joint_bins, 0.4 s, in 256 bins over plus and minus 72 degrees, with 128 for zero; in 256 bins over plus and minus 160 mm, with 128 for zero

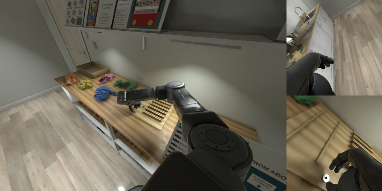R joints 72 48 -90 89 46 -96 123, 498 -371 54, 0 0 -100, 21 -98 0, 28, tips 15 25 124, 24 68 126, 6 69 125, -10 40 66, -21 39 59. L joints 100 94 -61 141 83 -105 70, 276 382 343, 0 0 -100, -87 -50 0, 96, tips 15 12 123, 21 -106 124, 4 -106 125, -13 -107 122, -28 -104 102. Torso joints 378. Base. Head -43 39. Camera 54 -58 622, 57 -54 -62, -68 -73 0

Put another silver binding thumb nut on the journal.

128 128 127 127 128 129 129 76 128 128 128 128 128 128 128 128 128 128 128 128 128 128 128 128 128 128 128 128 128 128 255 128 128 128 128 128 128 128 128 128 128 128 128 128 128 128 128 128 128 128 128 128
